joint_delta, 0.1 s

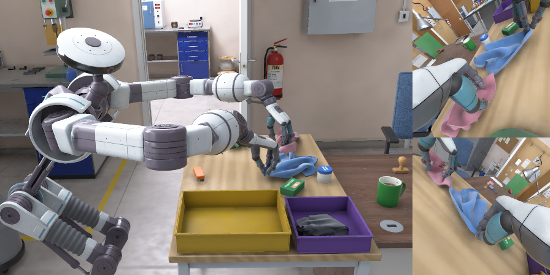R joints 135 40 -105 110 51 -57 71, 814 -51 52, 14 3 -99, 96 24 14, 0, tips 20 44 154, 27 64 155, 7 60 153. L joints 116 47 -76 81 92 -60 -15, 903 238 49, 0 0 -100, -70 71 0, 35, tips 21 -30 153, 30 -85 155, 6 -86 155. Torso joints 280. Base. Camera 621 -1490 757, -3 93 -37, 100 2 -3

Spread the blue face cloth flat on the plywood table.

Rt505532488i501478491m500494497 L500500488497502513495500t500499500i500500500m500500500 B500500500
